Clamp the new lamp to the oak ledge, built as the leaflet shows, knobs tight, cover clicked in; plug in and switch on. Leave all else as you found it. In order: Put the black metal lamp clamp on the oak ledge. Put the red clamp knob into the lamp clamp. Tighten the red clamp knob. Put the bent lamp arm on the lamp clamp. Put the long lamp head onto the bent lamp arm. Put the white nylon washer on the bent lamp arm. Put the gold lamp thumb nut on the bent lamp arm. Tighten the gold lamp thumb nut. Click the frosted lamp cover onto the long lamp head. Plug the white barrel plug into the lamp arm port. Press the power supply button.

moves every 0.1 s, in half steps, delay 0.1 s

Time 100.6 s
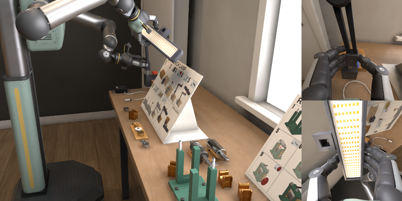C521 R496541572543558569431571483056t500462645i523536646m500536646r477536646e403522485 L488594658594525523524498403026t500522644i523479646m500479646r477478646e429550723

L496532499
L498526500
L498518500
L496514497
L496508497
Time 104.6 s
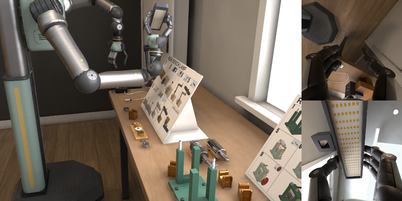C521 R505525589510403524401488493056t500462645i523536646m500536646r477536647e429585536 L446605704501600500572499570061t500540645i523462646m500462646r477462646e404506758

R464540467537488511500e433560575
R464542467537490511500
R466540467535490511500
R479522481523494505500t500528493i500483496m500482496r500484498
R491504493
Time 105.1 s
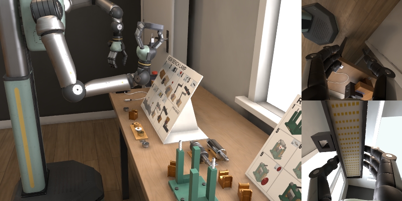C521 R496538579521403492404481478056t500462645i523536646m500536646r477536647e410599552 L445605704500600500572500570061t500540645i523462646m500462646r477462646e404506757

hold
R500496500502500500500
hold
B500501500
B500508500
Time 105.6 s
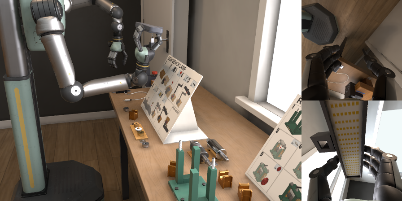C521 R495539578522403488405481476056t500462645i523535646m500535646r477536647e409600554 L445605704500600500572500570061t500540645i523462646m500462646r477462646e404506757

B501522500
B501537499
R494492513500500500500 B502549499
B502556499
B502556499
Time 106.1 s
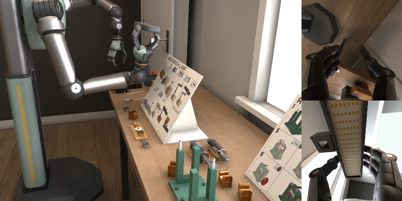C521 R492539592522403488405481476056t500462645i523535646m500535646r477536647e406600568 L443605718500600501572500570061t500540645i523462646m500462646r477462646e401506772

B502553499
R499500492 L499496492502500500500 B502545499
B501532499
B500518499
R499498490
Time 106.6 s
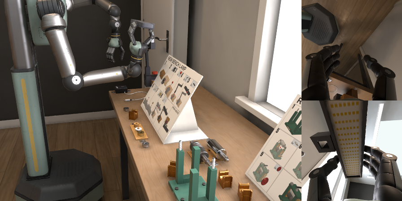C521 R487538619522403488405481477056t500462645i523535646m500535646r477536647e400600594 L437605744500600500572500569061t500540645i523462646m500462646r477462646e397506796

hold
hold
hold
hold
hold
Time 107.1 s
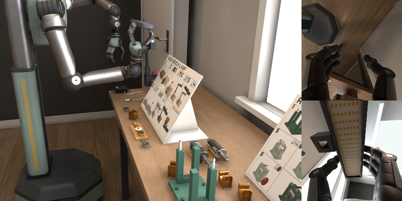C521 R487539618522403488405481477056t500462645i523535646m500535646r477536647e400600595 L437605744500600501572499569061t500540645i523462646m500462646r477462646e397506798

L498498500
hold
hold
hold
Re495504509
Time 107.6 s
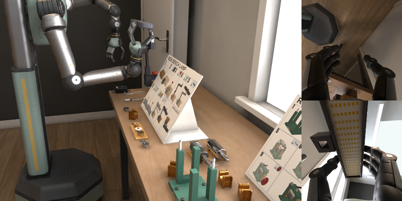C521 R487539619522403488405481477056t500462645i523535646m500535646r477536647e400600595 L437605744500600501572499569061t500540645i523462646m500462646r477462646e397506798

Re483508522
Re476510529
Re474510531
Re476510531
Re478508531
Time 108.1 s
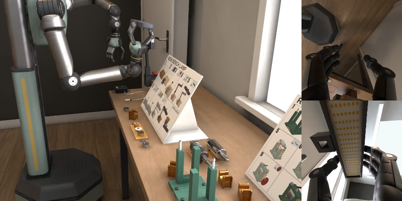C521 R486538619522403488404481477056t500462645i523535646m500535646r477536647e395602600 L437605744500600501572499569061t500540645i523462646m500462646r477462646e397506798

R504502499502500500500
R512510498504498501500
R517516496
R514516498504498501500
R506516497504500499500
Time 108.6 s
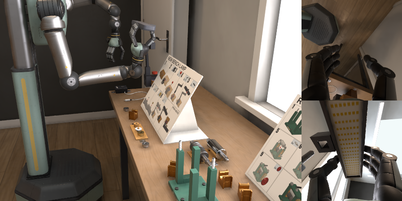C521 R489541618522403487405481476056t500462645i523535646m500535646r477536647e393603607 L437605745500600501572499569061t500540645i523462646m500462646r477462646e397506798

R500518498505500497500
R498518498503500492500
R498518498503500492500i500484498m500483496r500483497
R498516498503500490500
R498516500504500486500
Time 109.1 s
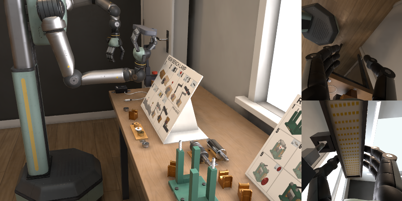C521 R490547618518403485404486475056t500462645i523535646m500535646r477536647e395603615 L437605745500600501572499569061t500540645i523462646m500462646r477462646e397506798

R498516500504500484500
R498516500504500484500
R498516500506500489500
R498514500
R498512498
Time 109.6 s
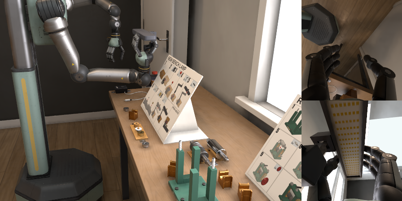C521 R490552618505402482403499475056t500462645i523535646m500535646r477536647e401600628 L437605745500600501572500569061t500540645i523462646m500462646r477462646e397506798

R499512496
R496508497
hold
R498498498
hold
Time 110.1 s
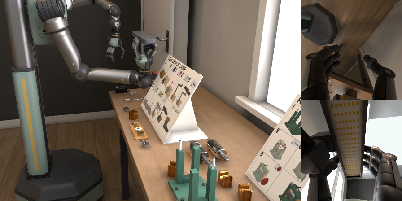C521 R490555618505402481403500475056t500462645i523535646m500535646r477536647e402599630 L437605745500600501572500569061t500540645i523462646m500462646r477462646e397506798

hold
hold
hold
R502498498
R504498499
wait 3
Re499502496
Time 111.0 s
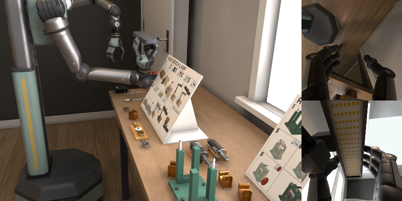C521 R491556619505402481403500475056t500462645i523535646m500535646r477536647e402599631 L437605745500600501572500569061t500540645i523462646m500462646r477462646e397506798

hold
Re497502495
R498500498
R496510497
R498516500e502498502
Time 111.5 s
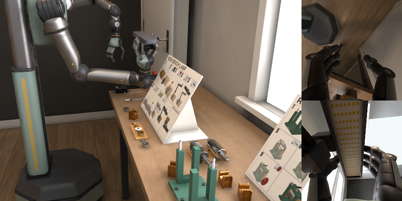C521 R491556618505402481403500475056t500462645i523535646m500535646r477536647e401599630 L437605745500600501572499569061t500540645i523462646m500462646r477462646e397506798

R498516500e502498500
R498512498e504498501
R498504498
R498502498500500500500
hold
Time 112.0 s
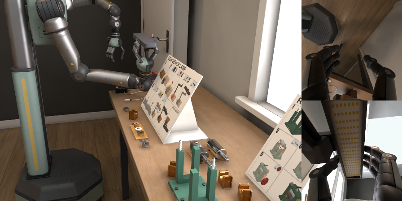C521 R490559619505402481403500475056t500462645i523535646m500535646r477536647e401599631 L437605744500600501572499569061t500540645i523462646m500462646r477462646e397506798

hold
R498498498
hold
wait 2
R500500500500500500500t500519497i500490499m500489498r500489498
R500502500t500504500i500498500m500497500r500497500
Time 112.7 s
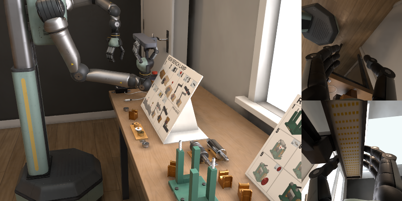C521 R490559618505402481403500475056t500462645i523535646m500535646r477536647e401599630 L437605745500600501572500569061t500540645i523462646m500462646r477462646e397506798

R500502500t500499500i500501500m500501500r500501500
R500502500
R500510498i500501500m500501500r500501500
R501520496t500499500r500501500
R497532492t500497500i500503500m500503500r500503500e504498499
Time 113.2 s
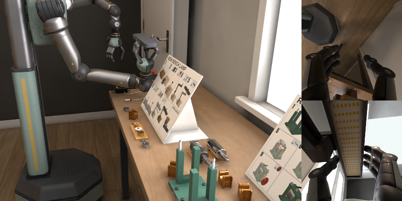C521 R491561619505402481403500475061t500460645i523538646m500538646r477538647e401599631 L437605745500600501572499569061t500540645i523462646m500462646r477462646e397506798

R488536486498500500500t500493500i500507500m500508500r500508500
R467528479494500497500t500491500i500511500m500510500r500510500
R445514472492500497500i500508500r500508499
R428502468488500496500i500504500
R420496467486502498500
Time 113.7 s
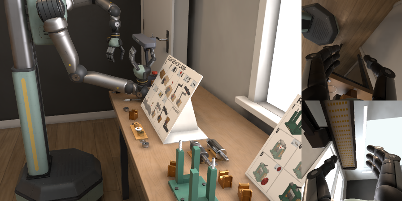C521 R485568615504401485403500475077t500452645i523547647m500546647r477546647e396601628 L437605745500600501572500569061t500540645i523462646m500462646r477462646e397506798

R421492469482502502500
R431488476477502507500
R443488492468504512500
R458490510464504515500
R477502535460502513500
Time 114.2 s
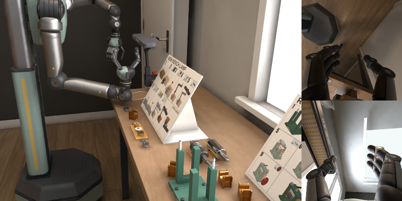C521 R466566609509401505403490477080t500451645i523548646m500548647r477548646e374605608 L437605745500600501572500569061t500540645i523462646m500462646r477462646e397506798

R495512554458500508500
R510518560457500504500
R519516555455502502500
R525514542456502496500
R528510528457500490500
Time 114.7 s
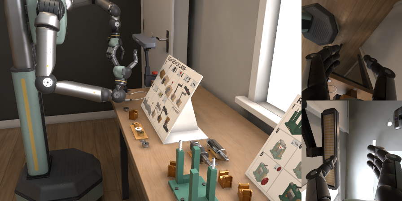C521 R465569623517411543404475486080t500451645i523548647m500548647r477548646e375596573 L437605744500600501572500569061t500540645i523462646m500462646r477462646e397506798

R529506512456500486500
R526504502456502484500
R521504491458502482500
R517506482456500480500t500503500i500498500m500498500r500498500
R513510476456498480500t500506500i500495500m500495500r500494500
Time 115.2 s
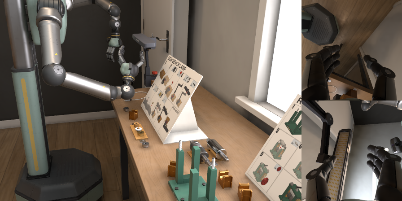C521 R472572627507434574401485496080t500451645i523548647m500548647r477548646e393579551 L437605744500600501572499569061t500540645i523462646m500462646r477462646e397506798

R512512471459498478500t500509500i500491500m500491500r500491500
R519512468459500478500t500510500i500489500m500489500r500489500
R527510465458500480500t500508500i500488500m500488500r500489500
R535506462458500482500t500508500i500490500m500490500r500490500
R540506459458500482500t500504500i500495500m500495500r500495500
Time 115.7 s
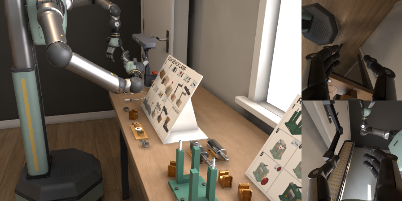C521 R478577619497467594400503498059t500460645i523537647m500537647r477537646e406554537 L437605744500600501572499569061t500540645i523462646m500462646r477462646e397506798

R541508449456502484500t500505500i500497500m500496500r500496500
R538510443458506486500t500502500i500499500m500499500r500499500
R531514434459508490500t500510498i500494499m500495499r500495499
R522522428459508492500t500503500i500499500m500499500r500499500e505450493
R512526425458508494500t500507499i500497500m500496500r500497500e505460495
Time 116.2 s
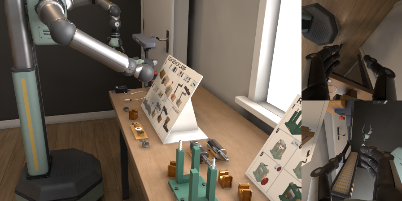C521 R489581604498506600401515497046t500467645i523530646m500530646r477531646e412532533 L437605744500600501572499569061t500540645i523462646m500462646r477462646e397506798

R502528424456508496500t500499500i500502500m500501500r500501500e505466497
R498530427456506496500i500501500m500501500r500501500e508474501
R493534430456504496500e510480501
R491534432456504496500
R491536434456502498500
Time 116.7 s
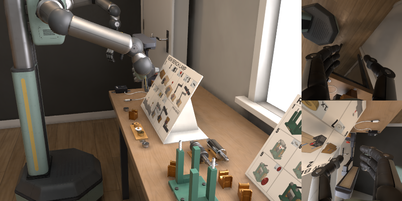C521 R491591582506544590402519498043t500469644i523529646m500529646r477530646e412524532 L437605744500600501572499569061t500540645i523462646m500462646r477462646e397506798

R491538432454500498500
R491538432454500498500
R491538430456500498500
R490538428456498498500
R492536428454498500500
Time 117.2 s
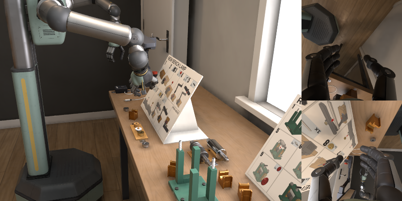C521 R488602562509576564402519491043t500469644i523529646m500529646r477530646e411521531 L437605744500600501572499569061t500540645i523462646m500462646r477462646e397506798

R493534430455498502500
R493532432455498502500
R491532432455496504500
R489530432457496506500
R489532436459496506500
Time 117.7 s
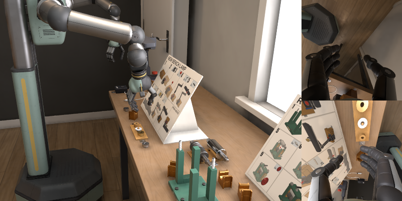C521 R486613541505596528402511481043t500469644i523529646m500529646r477530646e412521531 L437605744500600501572499569061t500540645i523462646m500462646r477462646e397506798

R489542448465496505500
R491552462473498504500
R493540479483500504500
R497516494
hold
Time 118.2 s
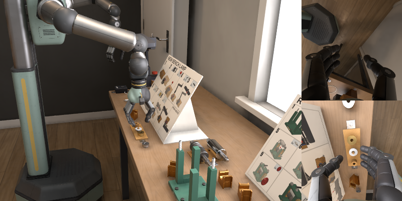C521 R484624527500600501403500477043t500469644i523529646m500529646r477530646e416523534 L437605744500600501572499569061t500540645i523462646m500462646r477462646e397506798

hold
hold
hold
R499496504
R499496506
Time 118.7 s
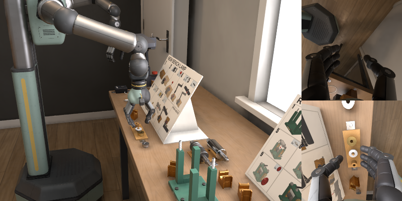C521 R484625527500600500403500477043t500469644i523529646m500529646r477530646e416524534 L437605744500600501572499569061t500540645i523462646m500462646r477462646e397506798

hold
hold
R497514506e507498505
R495530509t500501500i500499500m500499500r500499500
R497534508t500504500i500495500m500495500r500495500
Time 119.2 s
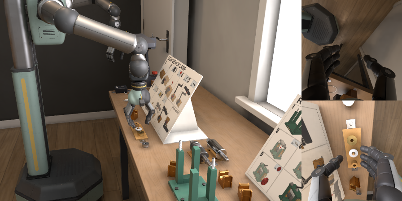C521 R484627529500600501403500477043t500469644i523529646m500529646r477530646e417523534 L437605744500600501572499569061t500540645i523462646m500462646r477462646e397506798

R495534503t500508500i500492500m500492500r500492500
R498520502t500511500i500489500m500489500r500490500
Rt500508500i500494500m500494500
Rt500499500i500502500m500501500r500502500
R500500502t500500499i500503500m500500499r500503500
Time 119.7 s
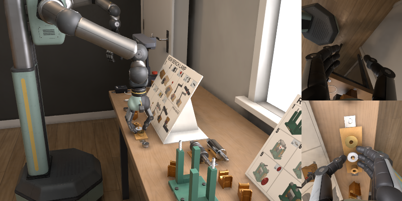C521 R483632529499600500403499477027t500478645i523520646m500523647r477520646e419525535 L437605744500600501572499569061t500540645i523462646m500462646r477462646e397506798

Rt500502498i500501499m500498498r500502499
Rm500497499
R498498502t500506498i500496499m500494499r500496499
Rt500505499i500496500r500496500
hold
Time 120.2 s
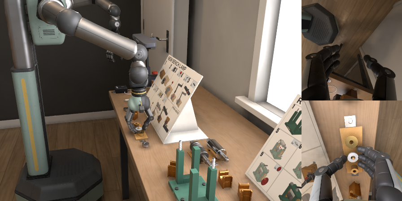C521 R483633529499600500403500477025t500480643i523520645m500523646r477521645e419525535 L437605744500600501572499569061t500540645i523462646m500462646r477462646e397506798

Rm500494499 L498498502
R498488502t500503500i500498500m500493499r500498500e504490503 L498490502e502492498
R498472502e504474503 L498474502e502476498
R498458502m500492499e504460503 L498460502e502460498
R498448502t500504499i500498500r500498500e502456500 L496450501e502452498
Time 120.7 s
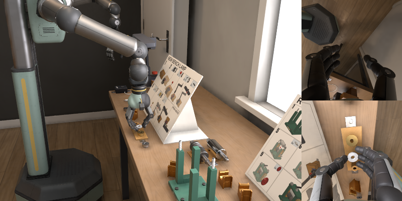C521 R484629529500600500403500477024t500481643i523517645m500523646r477518645e419522535 L437601744500600501572499569061t500540645i523462646m500462646r477462646e397503798

R498444502t500505499e502456500 L496446501e500454498
R498454502e504462503 L498456502e502462498
R498456502t500506498i500499500m500492498r500499500e504462503 L498458500e502462498
R498460500i500499500r500499500e504462503 L498460500e502462498
R498468502e506468503 L498470502e504468499
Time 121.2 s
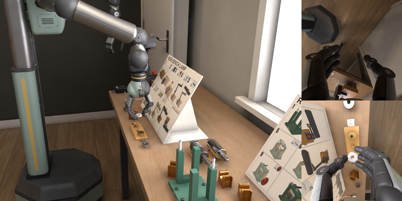C521 R483616529500600500403500477024t500481644i523515645m500522647r477516645e418510535 L437588744500600501572499569061t500540645i523462646m500462646r477462646e396491798

R498484502m500491498e509478505 L498486502e506480497
hold
hold
hold
hold
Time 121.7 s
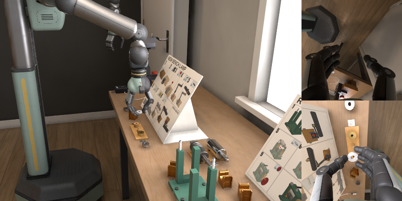C521 R484613529500600500403500477023t500482643i523515645m500522647r477516645e419505535 L437585744500600501572499569061t500540645i523462646m500462646r477462646e397486798

R487492553506498501500
R477488606514496504500
R473486625518496504500
R473484625518498504500
R471482621515498506500
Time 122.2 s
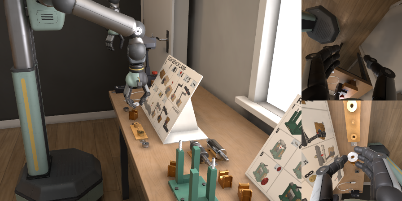C521 R479611551497599510403500475023t500482643i523515645m500522647r477516645e417505534 L437585744500600501572499569061t500540645i523462646m500462646r477462646e397486798

R467480619515496506500
R465474618517496506500
R463470620517496506500
R464468618515496506500
R464464618513496508500e522496513
